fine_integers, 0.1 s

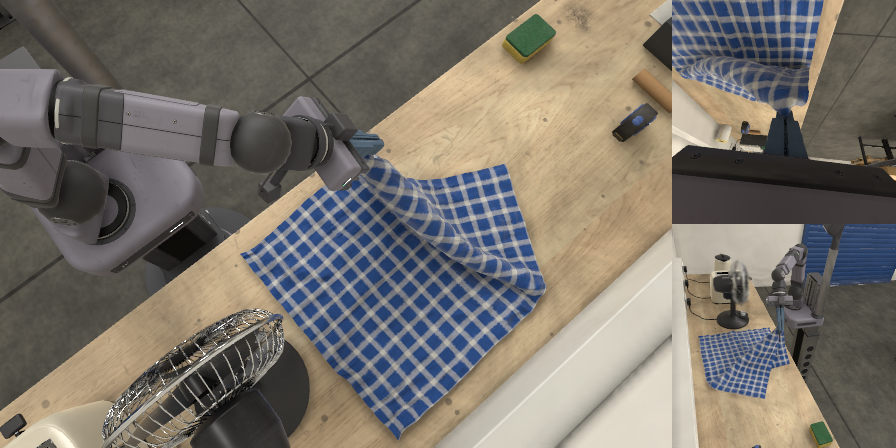R 322 430 210, 7 62 -78, -100 10 -1, 2. Camera 536 183 926, -20 16 -97, 63 78 0
32193,43001,21037,-17263,19017,6033,244

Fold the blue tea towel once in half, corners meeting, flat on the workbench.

32180,43034,21060,-17261,19011,6032,268
